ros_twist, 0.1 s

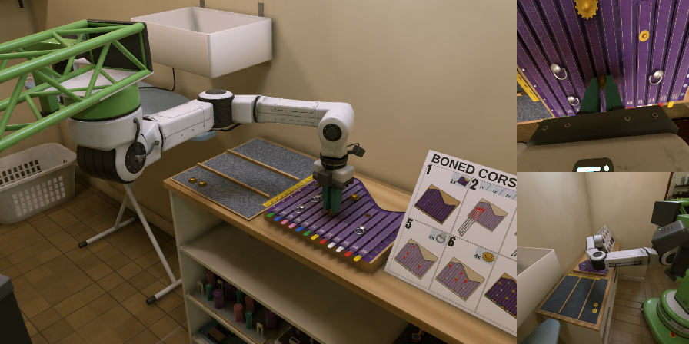R 678 -380 70, 0 0 -100, -37 -93 0, 15. Base. Camera -361 -617 752, 81 34 -48, 38 -93 -3

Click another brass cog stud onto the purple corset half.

twist: {linear: {x: 0.011, y: -0.004, z: -0.034}, angular: {x: 0.00, y: 0.00, z: 0.00}}
gripper: {position: 0.000}
cmd_vel: {linear: {x: 0.000, y: 0.000}, angular: {z: 0.00}}
